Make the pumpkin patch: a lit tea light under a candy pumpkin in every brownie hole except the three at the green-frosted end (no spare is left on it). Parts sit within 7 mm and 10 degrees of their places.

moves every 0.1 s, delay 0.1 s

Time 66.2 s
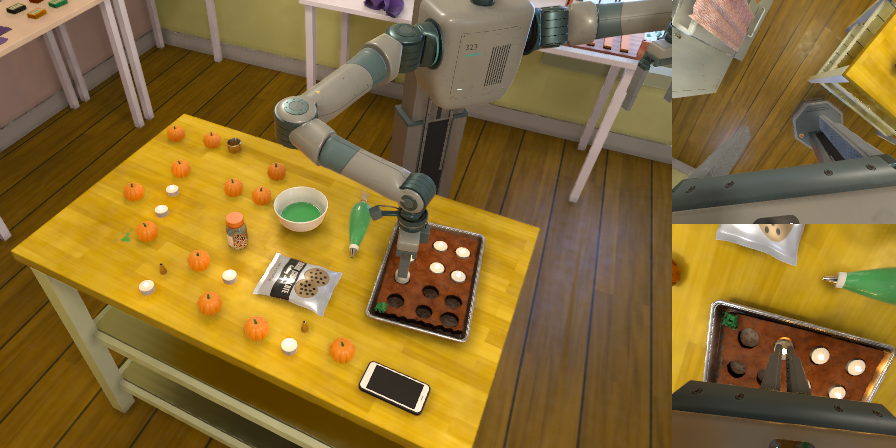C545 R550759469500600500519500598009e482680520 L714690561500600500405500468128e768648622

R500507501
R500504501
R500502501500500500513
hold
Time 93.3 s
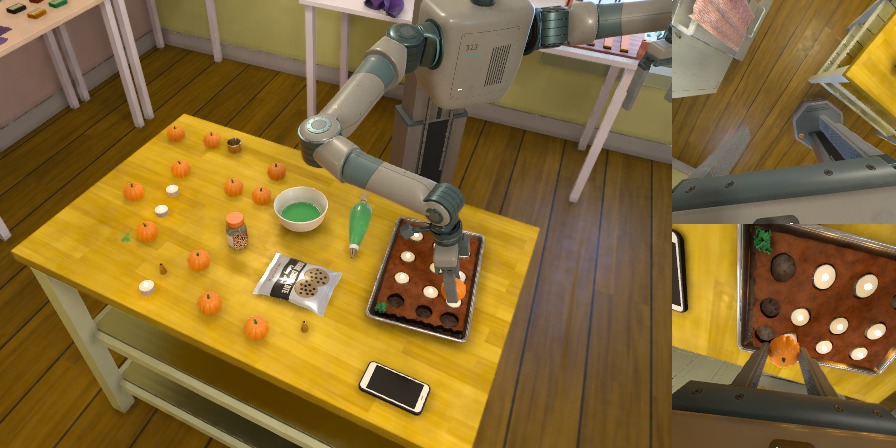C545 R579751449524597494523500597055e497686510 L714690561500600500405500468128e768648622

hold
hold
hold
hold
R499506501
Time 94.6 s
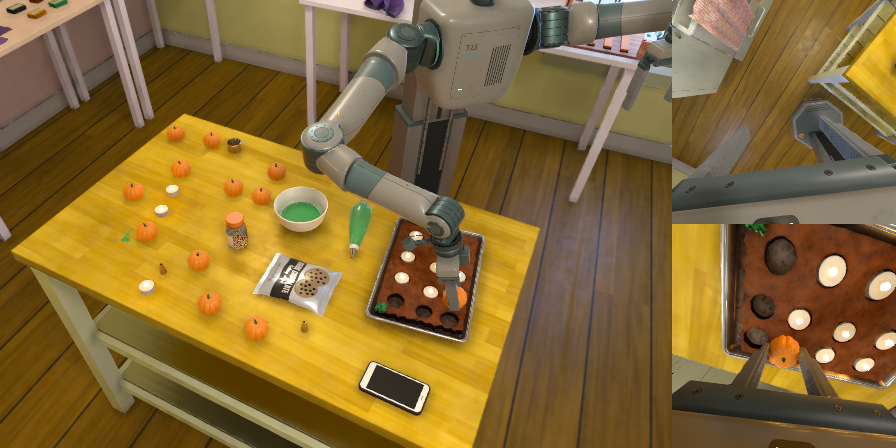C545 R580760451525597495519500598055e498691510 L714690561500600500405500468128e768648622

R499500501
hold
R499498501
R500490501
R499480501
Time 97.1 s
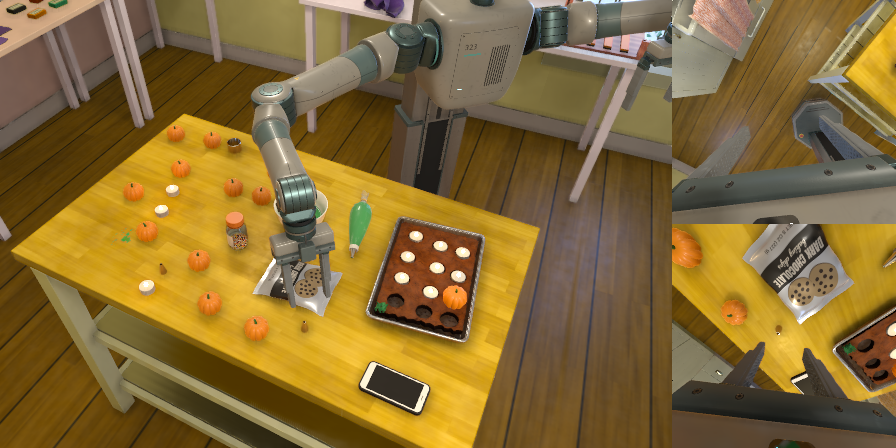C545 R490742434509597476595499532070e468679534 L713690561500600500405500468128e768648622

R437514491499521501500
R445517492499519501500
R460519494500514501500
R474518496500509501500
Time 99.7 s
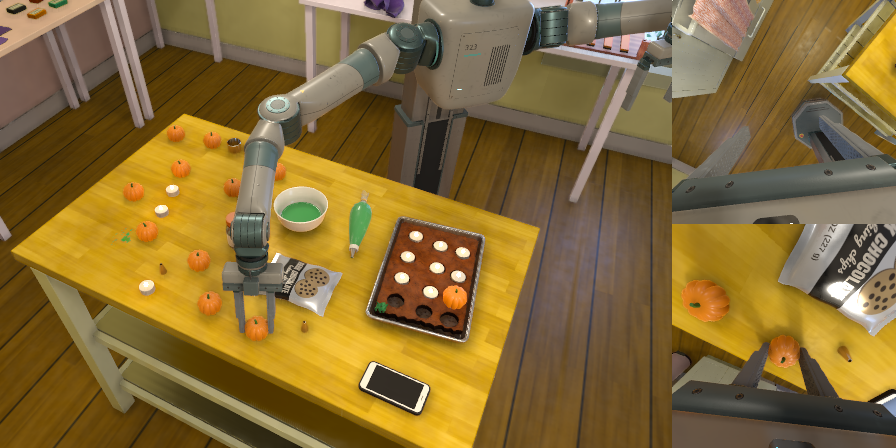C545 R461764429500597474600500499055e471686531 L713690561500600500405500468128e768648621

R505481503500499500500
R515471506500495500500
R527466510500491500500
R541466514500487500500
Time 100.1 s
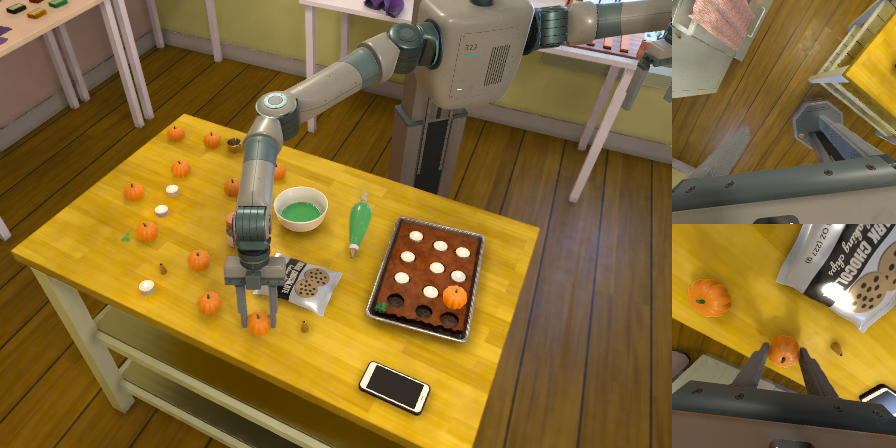C545 R464759430500597474600500502055e470684532 L713690561500600500405500468128e768648621

R553469518500484500500
R560474520500481500500
R564477521500480500500
R566481522500479499500e497492502
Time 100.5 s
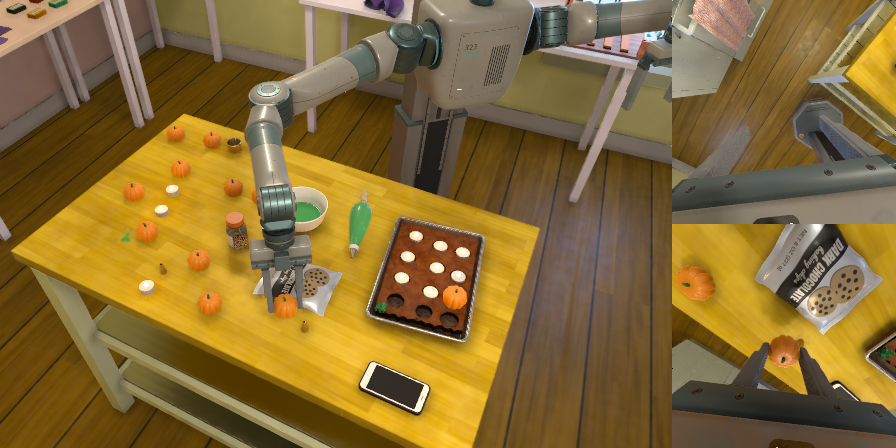C545 R481749436505597474598501520055e466680537 L713690561500600500405500468128e768648621

R567484522501479499500
R567487523501479499500
R567490523501479499500
R568491523500479499500
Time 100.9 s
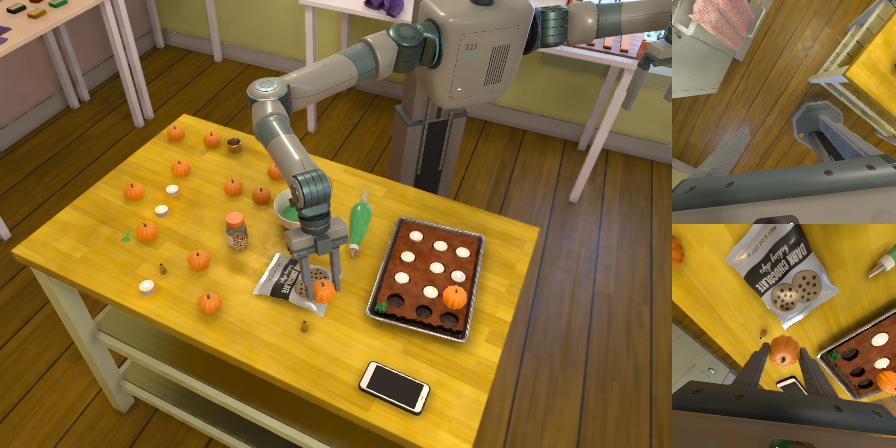C545 R503744443511597476590501543055e465678538 L713690561500600500405500468128e768648621

R568492523500479500500
R568494523500479500500
R567495522501479500500
R567496522501479499500
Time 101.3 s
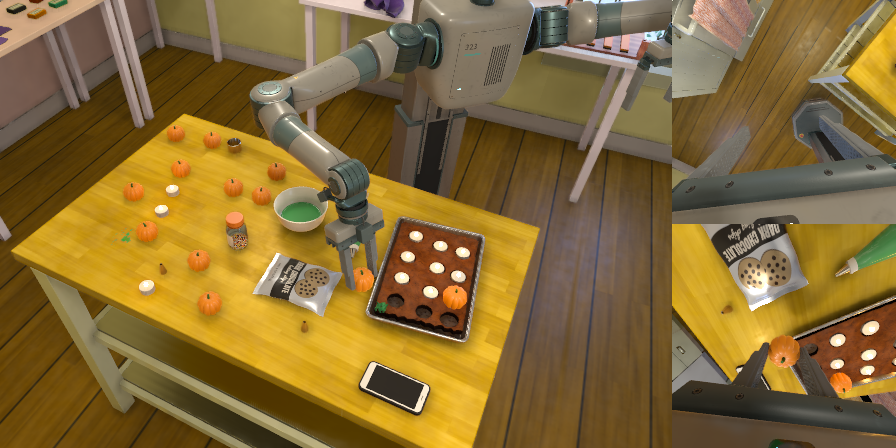C545 R525742450516597479577501563055e467679535 L714690561500600500405500468128e768648621

R567497523501479499500e519503478
R567499523500479499500e521504477
R567500523500478500500e524505475
R567503523500479500500e526506474
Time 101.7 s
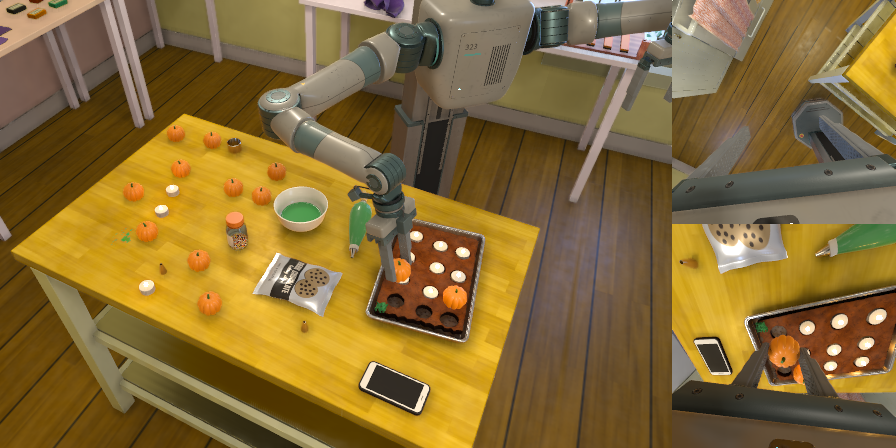C545 R548742457520597484560500580055e473680529 L714690561500600500405500468128e768648621

R566505523500479500500
R565508523500479499500
R564510522500480499500
R559515520501481499500
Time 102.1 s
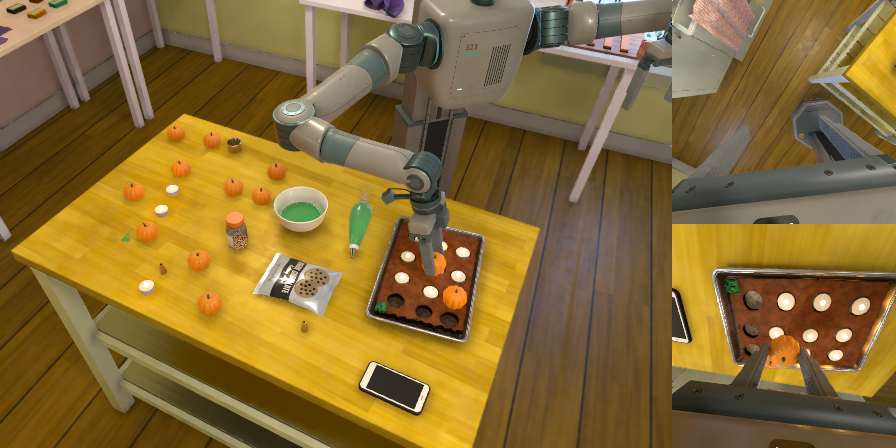C545 R570744464523597490538501592055e482682520 L714690561500600500405500468128e768648622

R551518518500484500500
R536521513500488500500
R523520509500493500500
R511514505
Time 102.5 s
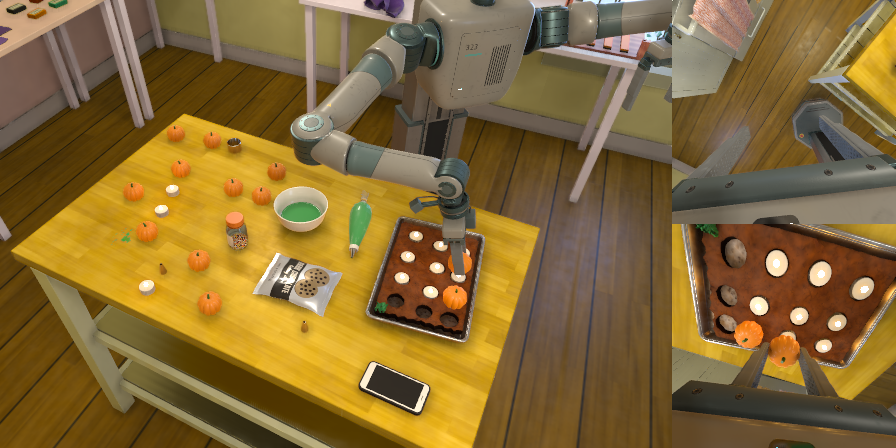C545 R586750470525597494521500598055e492687513 L714690561500600500405500468128e768648622

hold
hold
hold
hold
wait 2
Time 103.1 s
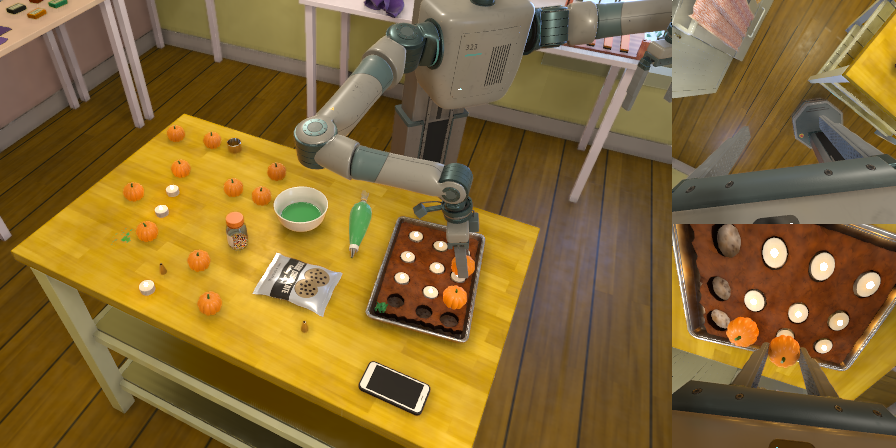C545 R588753470525597495520500598055e494689512 L714690561500600500405500468128e768648622

R498499500
hold
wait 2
R499506502
R498513502
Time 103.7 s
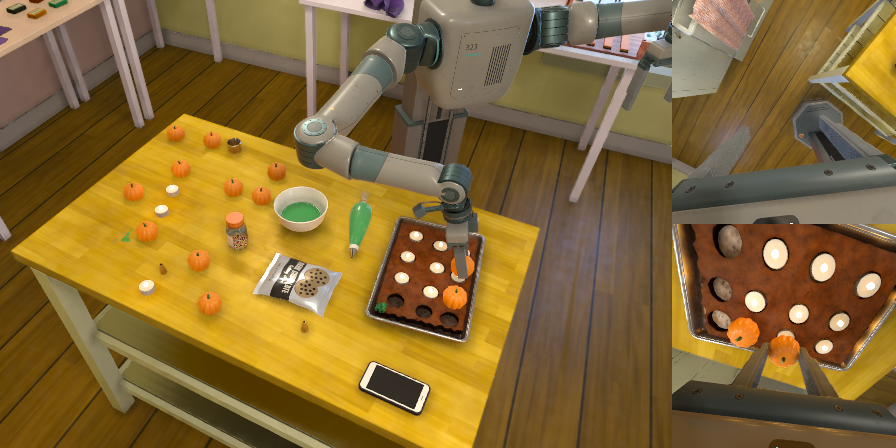C545 R587753470525597495520500598055e494689512 L714690561500600500405500468128e768648622

R497517502
R498516502e500505501
R499511502e501503500
R500507501e500501500
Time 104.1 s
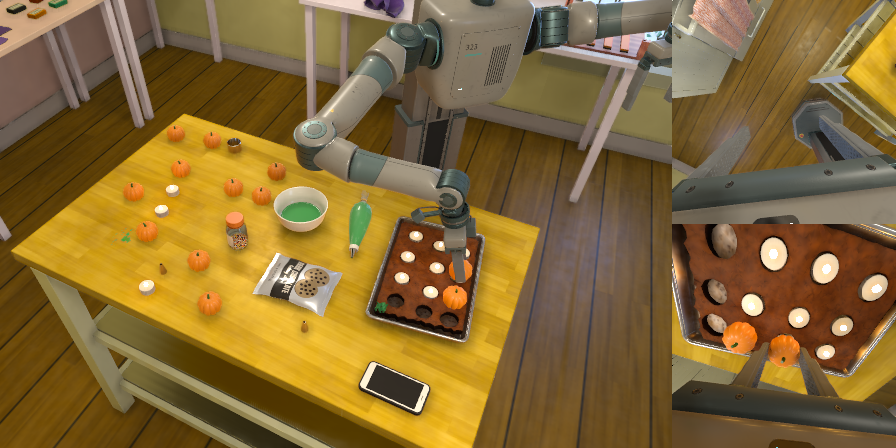C545 R587758470525597495520500598055e494691512 L714690561500600500405500468128e768648622

R500504501
R500502501500500500509
hold
hold
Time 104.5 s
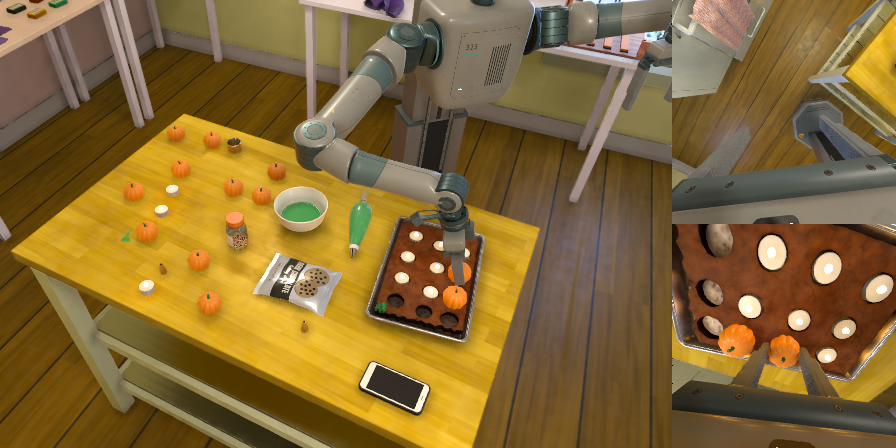C545 R587760471525597495520500598064e494691512 L714690561500600500405500468128e768648622

hold
R499498501
R499490501
R498481501
R490470500500502500500
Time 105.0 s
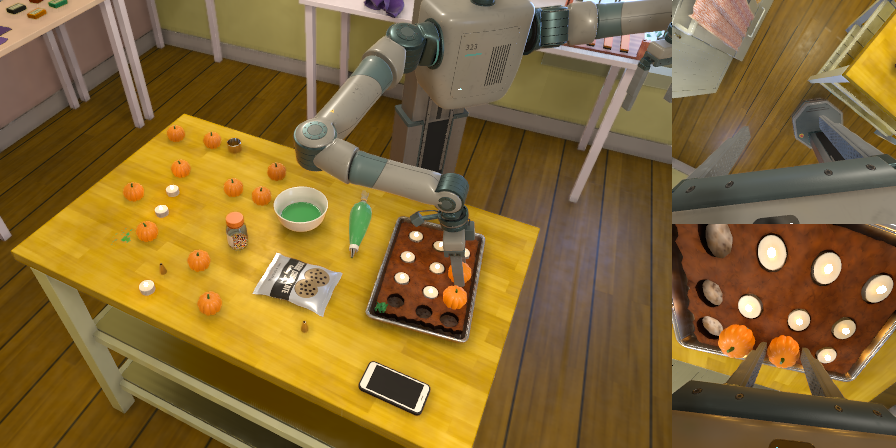C545 R587760471525597495520500598064e494691512 L714690561500600500405500468128e768648622

R479466501500505500506
R461468500500511500500
R446474499500515500500
R436481498500518500500
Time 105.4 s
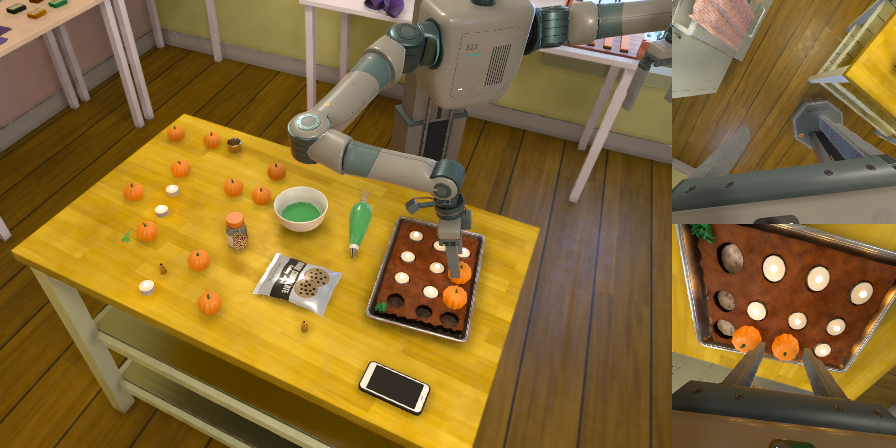C545 R581750470525597493525500597070e489686515 L714690561500600500405500468128e768648622

R431486497500519500500
R430489497500520500500
R430491496500520500500
R430493496500520500500
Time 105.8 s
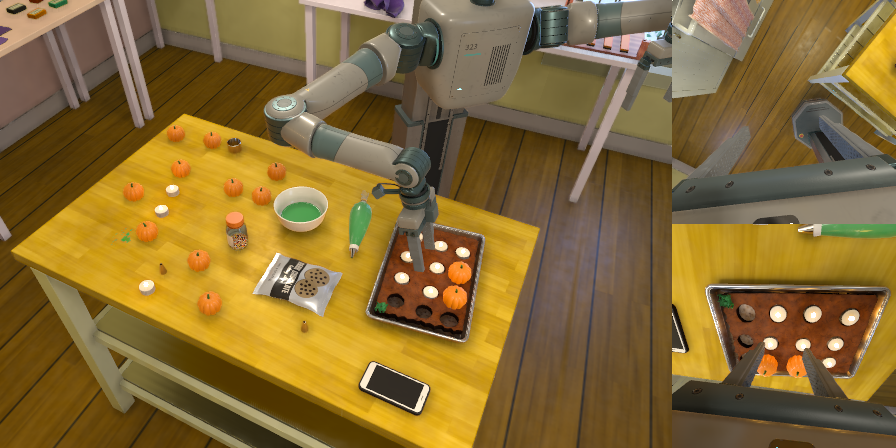C545 R559744469523597488545500589070e475682527 L714690561500600500405500468128e768648622

R430494495500520500500
R429494494500520500500
R429495493500520500500
R429496493500520501500
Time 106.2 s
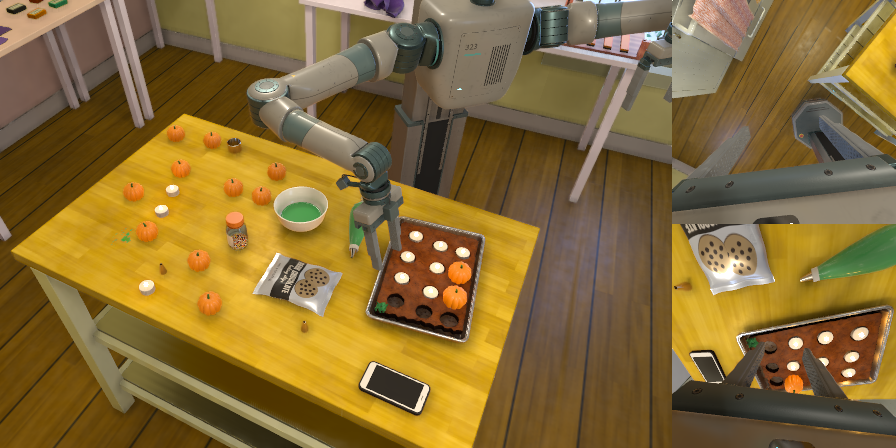C545 R533742466520597483567500574070e461678543 L714690561500600500405500468128e768648622

R430497492500520501500
R430498492500520501500
R430498491500520500500
R429499491500520500500
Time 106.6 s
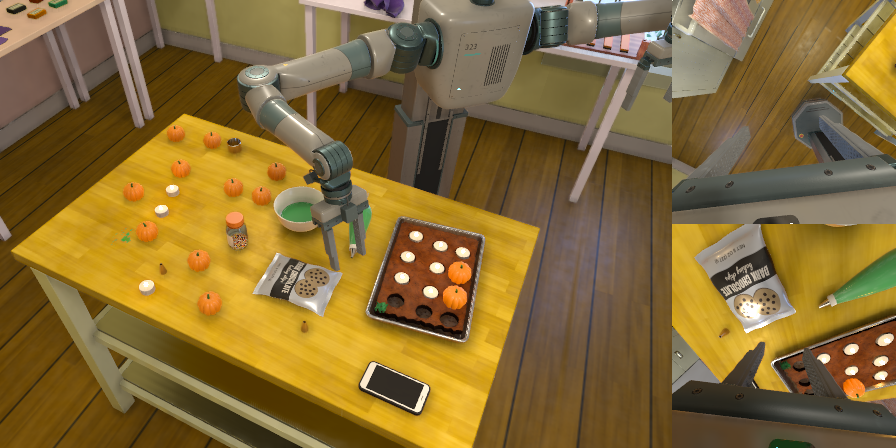C545 R512742464516597480580500559070e457676550 L714690561500600500405500468128e768648621

R429500490499520500500
R430500489499520501500
R430501488499520501500
R431502487500520501500
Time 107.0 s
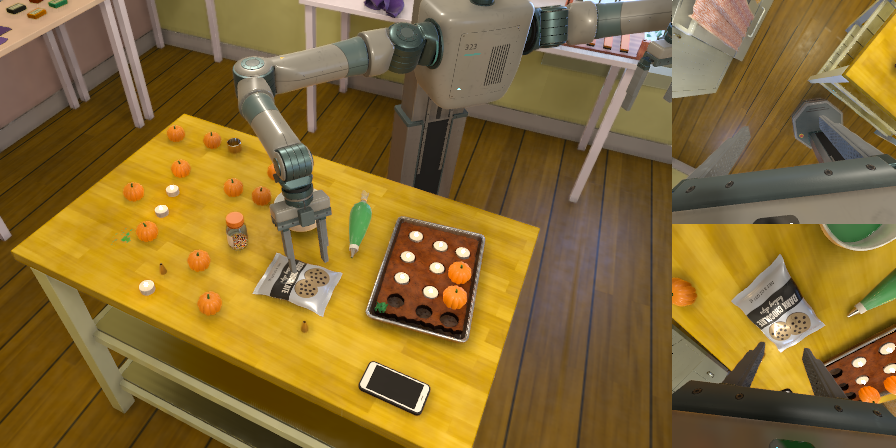C545 R488742460511597476592499539070e454674557 L713690561500600500405500468128e768648621

R430503487500521501500
R431504486500521501500
R431505486500521501500
R432507486499520501500
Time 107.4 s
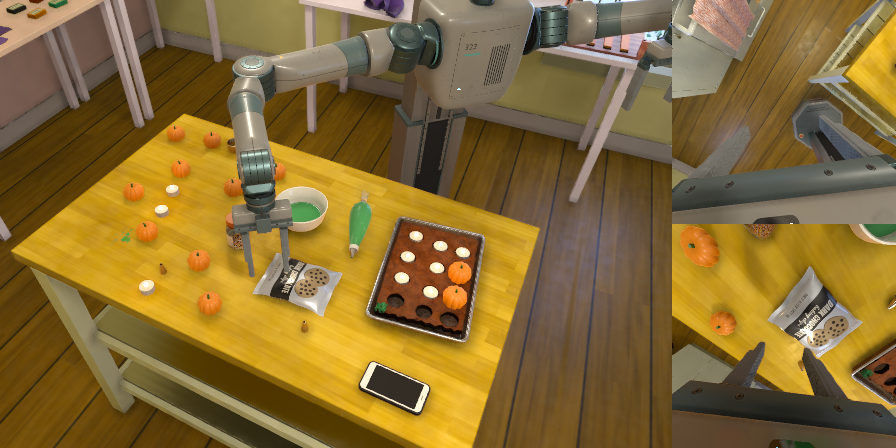C545 R465743455505597475599499517070e454674557 L713690561500600500405500468128e768648621

R433509485499519501500e511505479 Le500501499
R438512486499518501500
R446513486500516501500
R460515490500512501500
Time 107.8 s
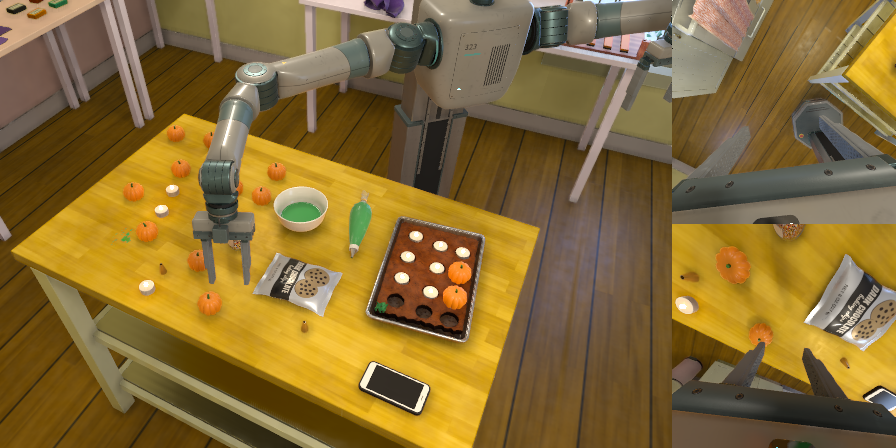C545 R442747449500597474600499494070e457676551 L713690561500600500405500468128e768648621

R474516493500508501500
R486511497
hold
R499500501499501501500
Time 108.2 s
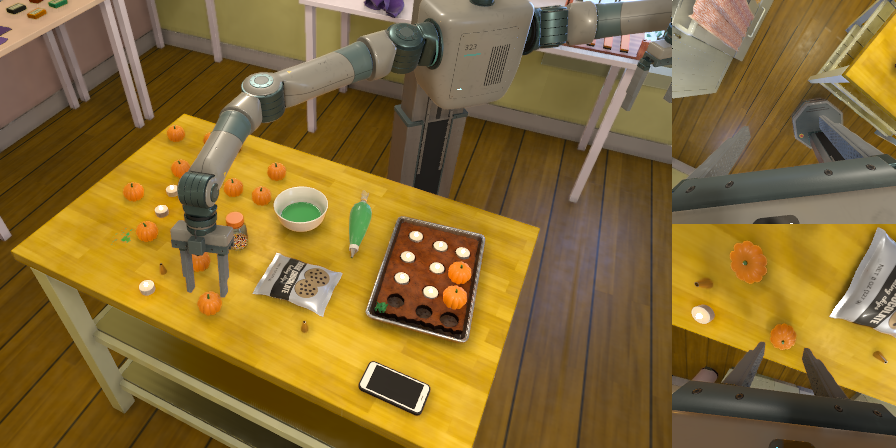C545 R431752446497597475599499483070e461679544 L713690561500600500405500468128e768648621

hold
hold
hold
R501508502
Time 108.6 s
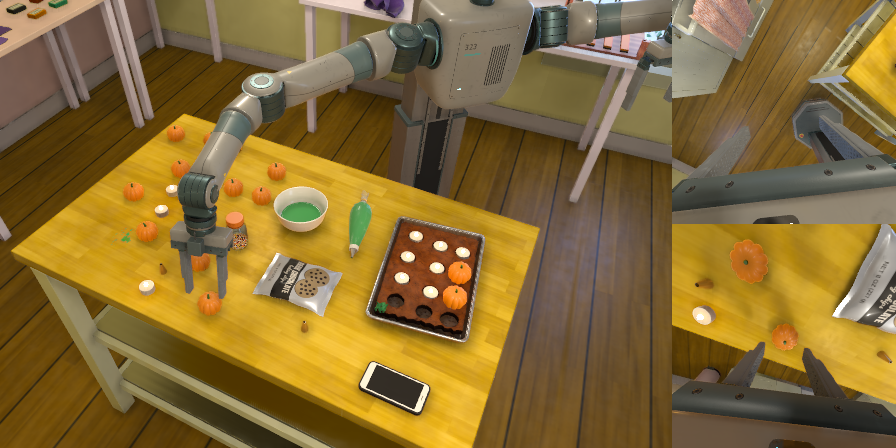C545 R431752446496597474598500482070e461679544 L713690561500600500405500468128e768648621

R501518503
R501526503
R501528502
R501523502
